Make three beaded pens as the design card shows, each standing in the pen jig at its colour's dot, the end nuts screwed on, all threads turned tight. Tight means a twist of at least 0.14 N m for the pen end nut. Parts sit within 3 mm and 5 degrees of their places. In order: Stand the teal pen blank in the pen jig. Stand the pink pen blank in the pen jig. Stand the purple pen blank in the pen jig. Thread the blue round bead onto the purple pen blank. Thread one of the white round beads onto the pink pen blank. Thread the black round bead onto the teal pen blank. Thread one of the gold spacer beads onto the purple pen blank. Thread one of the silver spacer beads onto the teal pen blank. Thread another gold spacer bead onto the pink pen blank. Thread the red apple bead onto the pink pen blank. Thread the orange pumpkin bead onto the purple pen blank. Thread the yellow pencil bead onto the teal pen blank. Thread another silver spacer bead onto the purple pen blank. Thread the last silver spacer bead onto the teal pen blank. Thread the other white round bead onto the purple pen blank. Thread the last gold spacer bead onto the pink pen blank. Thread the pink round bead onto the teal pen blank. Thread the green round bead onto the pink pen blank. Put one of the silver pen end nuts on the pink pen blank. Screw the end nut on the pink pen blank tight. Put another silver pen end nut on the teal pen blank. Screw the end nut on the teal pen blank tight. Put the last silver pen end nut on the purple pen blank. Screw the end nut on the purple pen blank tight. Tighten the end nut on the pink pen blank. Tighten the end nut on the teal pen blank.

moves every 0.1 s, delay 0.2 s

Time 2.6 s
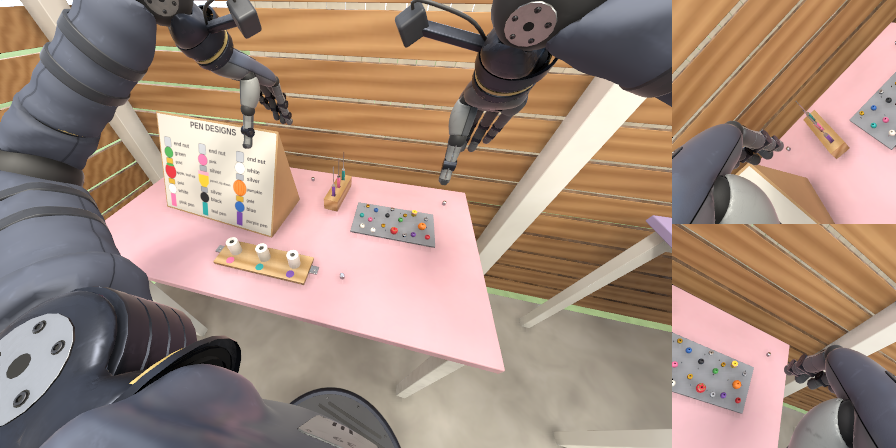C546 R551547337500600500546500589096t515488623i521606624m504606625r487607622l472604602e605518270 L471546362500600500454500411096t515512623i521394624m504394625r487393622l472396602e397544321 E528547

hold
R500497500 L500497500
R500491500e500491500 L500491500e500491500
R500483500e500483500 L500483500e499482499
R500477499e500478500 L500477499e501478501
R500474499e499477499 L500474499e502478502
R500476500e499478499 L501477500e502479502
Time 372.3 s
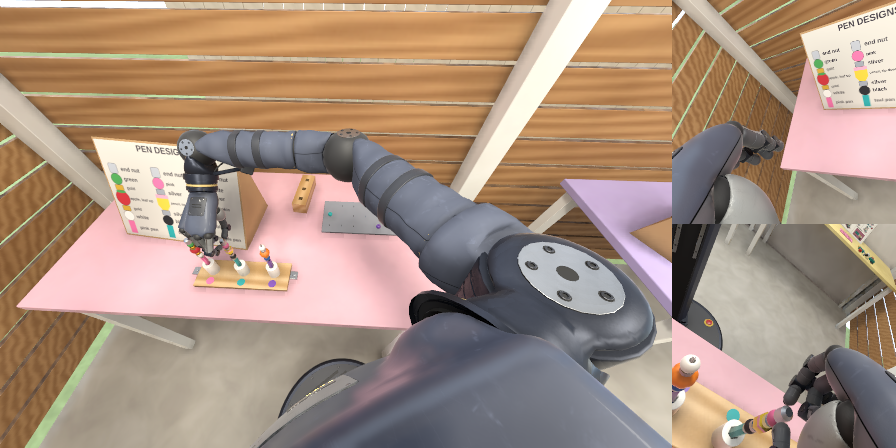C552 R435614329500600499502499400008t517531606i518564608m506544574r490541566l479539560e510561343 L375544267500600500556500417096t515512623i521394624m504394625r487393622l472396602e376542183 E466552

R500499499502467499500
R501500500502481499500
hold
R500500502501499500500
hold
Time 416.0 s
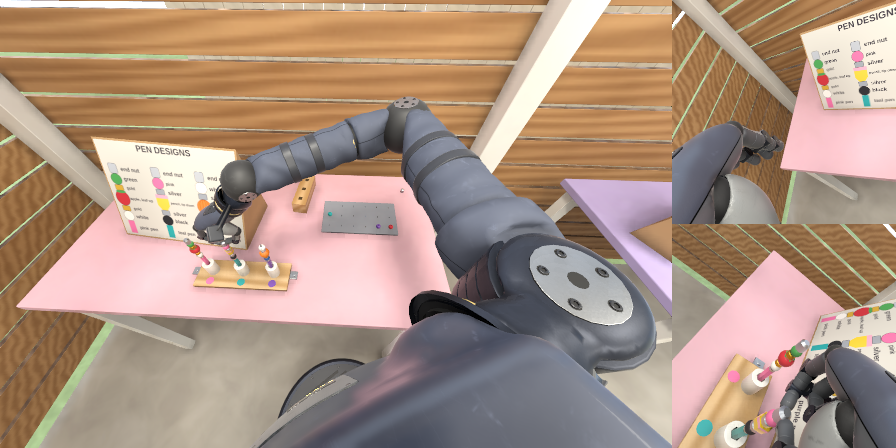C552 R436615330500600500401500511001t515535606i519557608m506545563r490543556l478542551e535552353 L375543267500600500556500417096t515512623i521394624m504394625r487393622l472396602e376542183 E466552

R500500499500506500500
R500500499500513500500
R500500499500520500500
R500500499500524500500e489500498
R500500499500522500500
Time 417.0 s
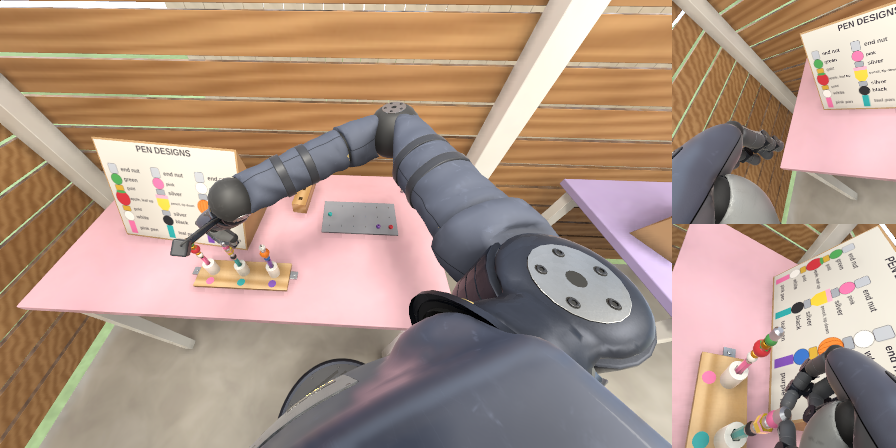C552 R436615330500600500414500551001t513535606i519557608m506545563r490543556l478542551e530554351 L375544267500600500556500417096t515512623i521394624m504394625r487393622l472396602e376542183 E466552

R499500499500513499500
R499500499500520500500
R500500499500524500500
R499500499500522500500
R499500499501517500500
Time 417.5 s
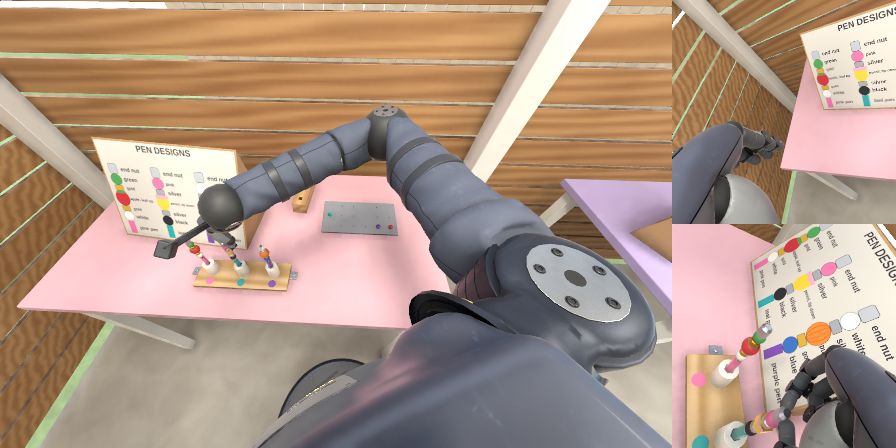C552 R436615330500600499427500568001t514535606i519557608m506545563r490543556l478542551e527555351 L375544267500600500556500417096t515512623i521394624m504394625r487393622l472396602e376542183 E466552

R499500499501510500500e490498497
hold
hold
R499500500t511524482
R500500500
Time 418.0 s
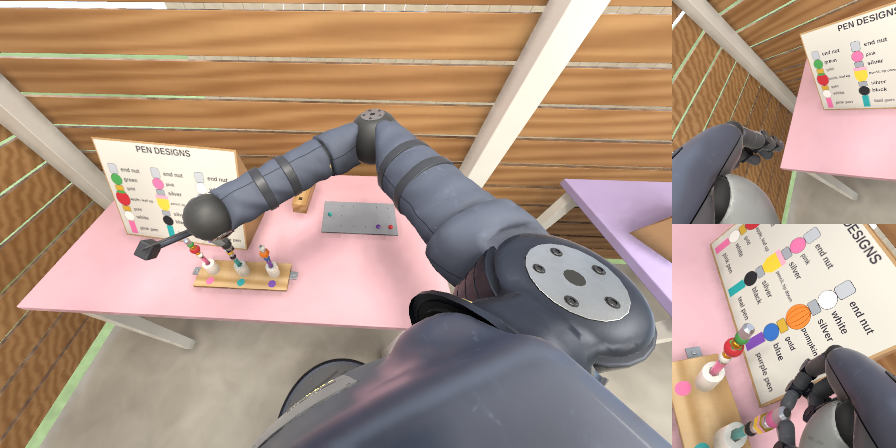C552 R436615330500600500442500582001t514535606i519557608m506545563r490543556l478542551e521556349 L375544267500600500556500417096t515512623i521394624m504394625r487393622l472396602e376542183 E466552

hold
R499500500
hold
hold
R499500499500506500500
R499500499500511500500
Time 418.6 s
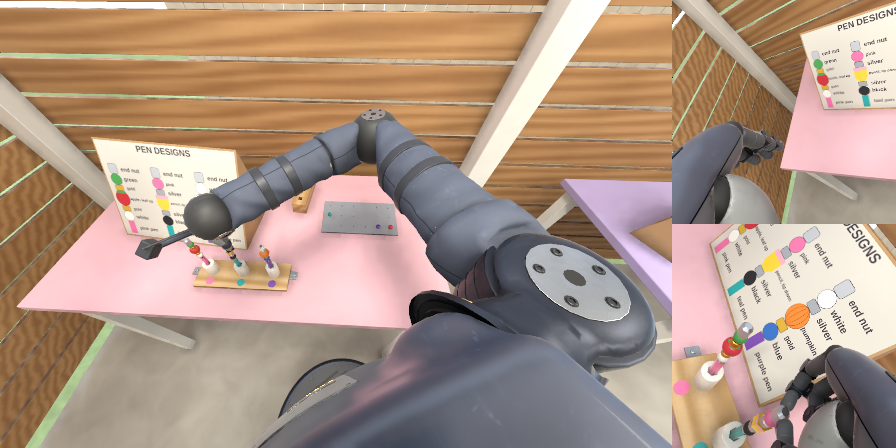C552 R436615330500600500442500582001t516535606i519557608m506545563r490543556l478542551e521555349 L375544267500600500556500417096t515512623i521394624m504394625r487393622l472396602e376542183 E466552

R499500498500517499500
R499500498500520499500
R498500498500518500500
R498500498500514500500
R498500499500509500500
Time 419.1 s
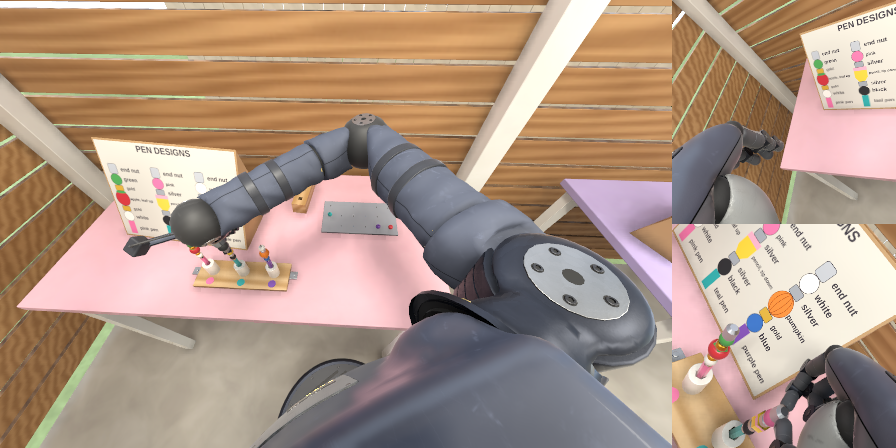C552 R437615330500600500464500593001t517535606i519557608m506545563r490543556l478542551e515558346 L375544267500600500556500417096t515512623i521394624m504394625r487393622l472396602e376542183 E466552

hold
hold
R499500500500500500500
hold
hold
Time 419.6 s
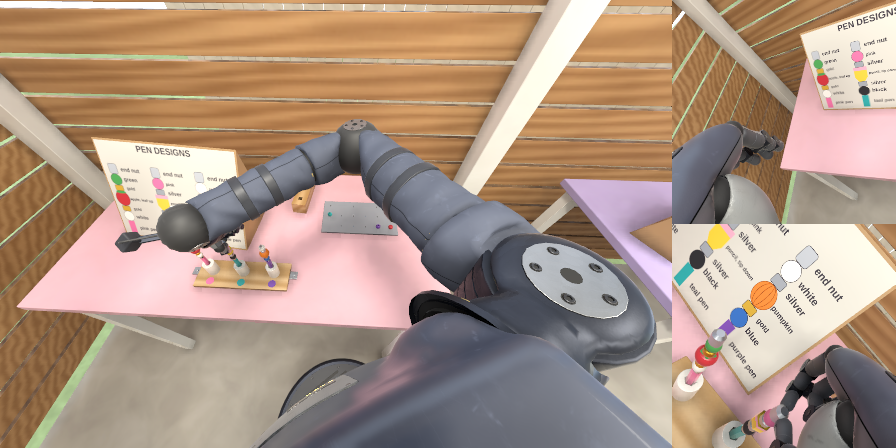C552 R437615330500600500474500597001t517535606i519557608m506545563r490543556l478542551e513558346 L375544267500600500556500417096t515512623i521394624m504394625r487393622l472396602e376542183 E466552

hold
R498500499t508522486i504482488
R497500499500498499500t504510495i502492496
R497500499500488499500t500499500i500501500
R496500499499477500500t500498500i500502500
R496501499499463500500t500496500i499503500e530494512
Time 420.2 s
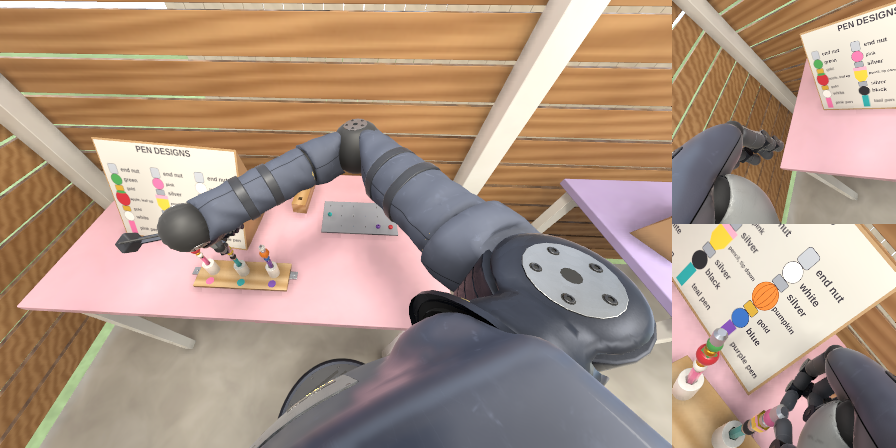C552 R437615330500600500467500594001t517535606i519557608m506545563r490543556l478542551e515558346 L375544267500600500556500417096t515512623i521394624m504394625r487393622l472396602e376542183 E466552

R498501500500453500500t500495501i499503499e537491513
R500500500500448500500t501495500i499505499m500499504r500499504l500499503
R500499500499448500500t501498500m500499506e535491509
R500499501499453501500i500502500r500498507l501498506e523485505 Le500500500
R499499502500459501500t501501500m500500506r500500504l500499503
